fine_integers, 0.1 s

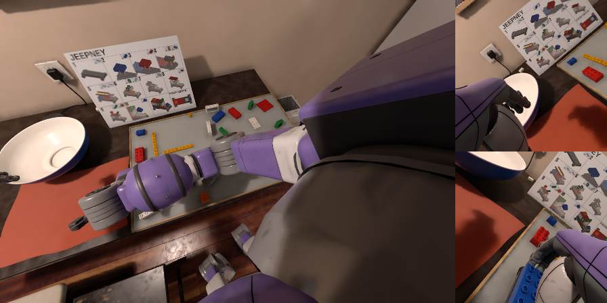R 427 91 62, 0 0 -100, 96 -29 0, 57, tips 15 10 124, 24 82 125, 6 82 125, -10 43 55. L 515 309 222, 0 0 -100, -87 50 0, 96, tips 15 12 123, 21 -106 124, 4 -106 125, -13 -107 122. Base. Head -41 61. Camera 122 -43 579, 37 -32 -87, -66 -75 0
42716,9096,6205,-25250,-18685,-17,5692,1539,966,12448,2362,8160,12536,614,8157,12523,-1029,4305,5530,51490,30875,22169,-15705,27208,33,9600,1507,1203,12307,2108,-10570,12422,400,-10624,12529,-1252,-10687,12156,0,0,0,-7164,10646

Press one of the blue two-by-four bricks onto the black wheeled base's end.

42640,9162,5606,-25245,-18683,-9,4242,1918,5577,11151,2174,5713,12050,542,5725,11821,-1027,4309,5523,51510,30874,22158,-15706,27210,36,9600,1507,1203,12307,2108,-10570,12422,400,-10624,12529,-1252,-10688,12155,-17,8,-1,-7161,10645
